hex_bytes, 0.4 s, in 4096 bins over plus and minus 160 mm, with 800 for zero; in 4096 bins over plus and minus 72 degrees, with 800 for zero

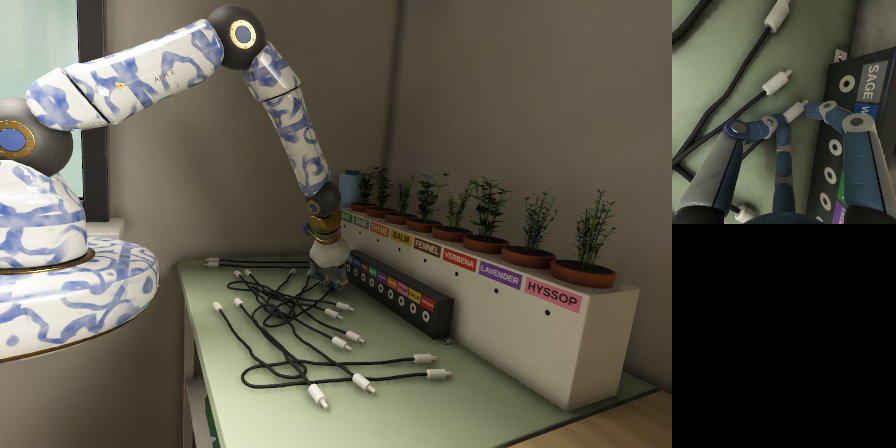R 19 302 901, 15 86 48, 98 -21 6, 19, tips 0 -8 146, 31 18 147, -8 4 146. Base. Camera 321, 1 17 99, 100 -8 0

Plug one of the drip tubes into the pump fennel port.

8798336DE76D7A08B9F94800800800800800800800800800800800800
